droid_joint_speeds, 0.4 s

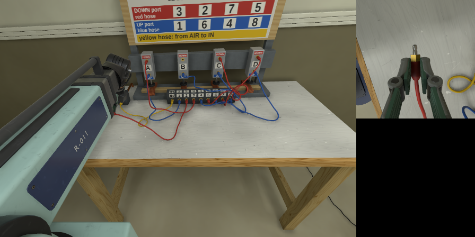R joints 1 90 37 37 25 -84 -77, 609 83 147, 11 41 -90, 96 -26 0, 13. Torso joints 715. Base. Camera 27 -236 563, 78 4 -62, 2 -100 -5

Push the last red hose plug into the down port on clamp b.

[0.31, 0.14, 0.051, 0.051, -0.11, 0.11, 0.60, 1.00, 0.000, 0.000, 0.000, 0.000]
